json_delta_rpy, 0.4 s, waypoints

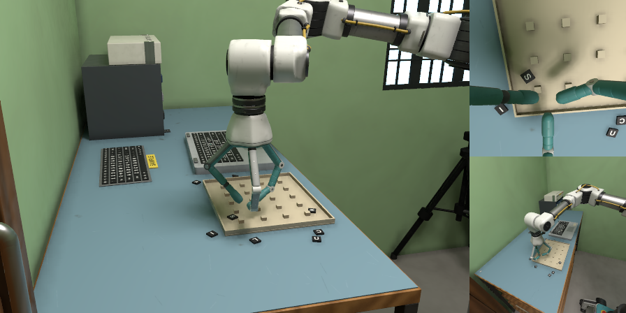R 612 -42 23, -1 0 -100, -83 55 0, 24, tips 0 -19 168, 16 9 168, -16 9 168. Base. Camera 796 733 415, -19 -93 -33, -98 20 0

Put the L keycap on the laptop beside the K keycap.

{"arm": {"position": {"x": 2.4, "y": 63.0, "z": -20.6}, "rotation": {"roll": -0.1, "pitch": -0.3, "yaw": -4.7}, "thumb": {"thumb_x": 0.0, "thumb_y": 0.6, "thumb_z": 0.1}, "index": {"index_x": 0.1, "index_y": 0.0, "index_z": -0.1}, "middle": {"middle_x": 0.2, "middle_y": -0.2, "middle_z": 0.2}}, "base": {"forward": 0.1, "left": 0.1, "turn_left": 0.0}}
